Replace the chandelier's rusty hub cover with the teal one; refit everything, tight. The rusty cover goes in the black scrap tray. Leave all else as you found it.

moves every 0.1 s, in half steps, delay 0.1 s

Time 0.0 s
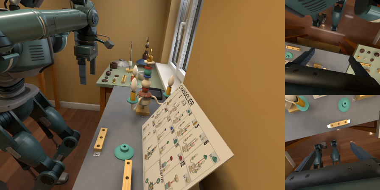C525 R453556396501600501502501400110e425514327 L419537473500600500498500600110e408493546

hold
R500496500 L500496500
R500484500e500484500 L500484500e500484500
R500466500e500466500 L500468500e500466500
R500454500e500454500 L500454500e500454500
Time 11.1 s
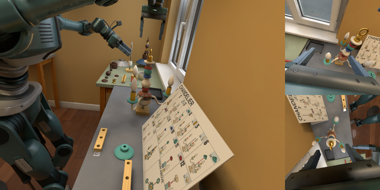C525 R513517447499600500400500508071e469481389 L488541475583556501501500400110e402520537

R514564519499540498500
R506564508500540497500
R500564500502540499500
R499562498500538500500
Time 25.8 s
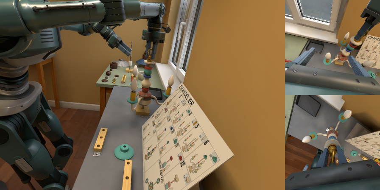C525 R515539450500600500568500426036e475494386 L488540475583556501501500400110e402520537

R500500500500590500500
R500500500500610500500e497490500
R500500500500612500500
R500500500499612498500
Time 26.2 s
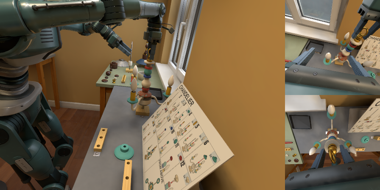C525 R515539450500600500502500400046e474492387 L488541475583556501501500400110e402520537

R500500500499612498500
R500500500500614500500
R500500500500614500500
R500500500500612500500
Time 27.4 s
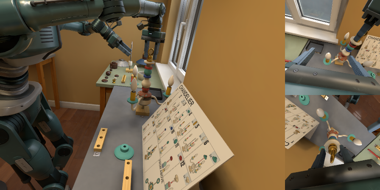C525 R515539450500600500437500578046e474490387 L488540475583556501501500400110e402520537

R500500500500614500500
R500500500499614498500
R500500500499604498500
R500500500500566500500
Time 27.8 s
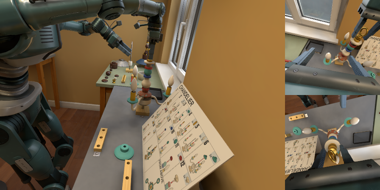C525 R515539450500600500513500599046e473488388 L488540475583556501501500400110e403520537

R500500500500526500500
hold
hold
R500500500500498500460
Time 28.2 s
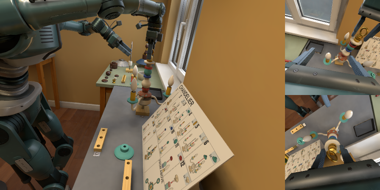C525 R515539450500600500524500597046e473488388 L488540475583556501501500400110e403520537

R500500500500498500460
R500500500500500500460
R500500500500500500467
hold
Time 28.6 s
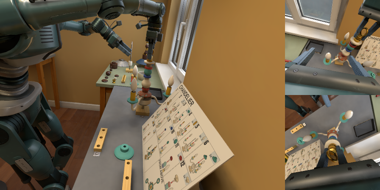C525 R515539450500600500524500597025e473488388 L488540475583556501501500400110e403520537

hold
R500500500500494500500
R500500500500458500500
R500500500501420502500
R500500500501400502500
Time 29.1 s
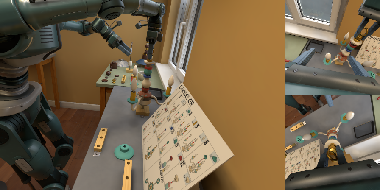C525 R515539450500600500503500600025e473489387 L488540475583556501501500400110e403520537

R500500500501396502500
R500500500500396500500
R500500500500396500500
R500500500501396502500
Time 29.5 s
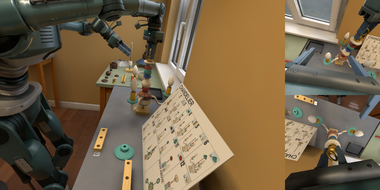C525 R515539450500600500434500575025e473490387 L488540475583556501501500400110e403520537

R500500500501396502500
R500500500501396502500
R500500500501396502500
R500500500501396502500
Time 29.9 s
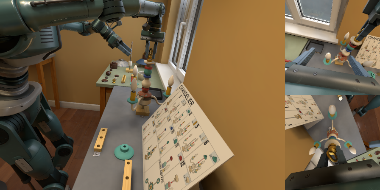C525 R515539450500600500400500509025e474491387 L488540475583556501501500400110e403520537

R500500500501396502500
R502500499500396503500
R502500499498394501500
R502500499500396500500
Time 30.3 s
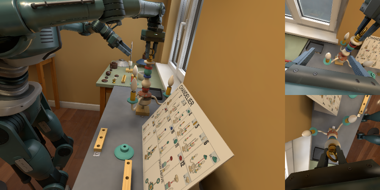C525 R515539450500600500422500438025e474492387 L488540475583556501501500400110e402520537

R502500499501396502500
R500500500501396502500
R500500500500396500500
R503500500500396500500
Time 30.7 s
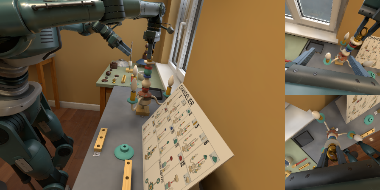C525 R515538450500600500487500401025e475493386 L488540475583556501501500400110e403520537

R503500500500396500500
R501500502500396500500
R501500502500402500500
R501500502500438500500
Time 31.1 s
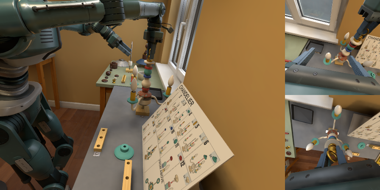C525 R515538450500600500565500424024e475494387 L488540475583556501501500400110e403520537

R500500500500476500500
hold
hold
R501500502500500500522
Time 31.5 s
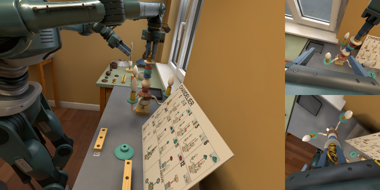C525 R515538450500600500573500431024e475494387 L488540475583556501501500400110e403520537

hold
hold
hold
hold
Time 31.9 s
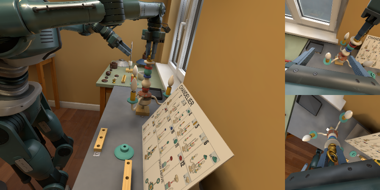C525 R515538450500600500573500431025e475494387 L488540475583556501501500400110e403520537

hold
hold
hold
R499502498500508500500
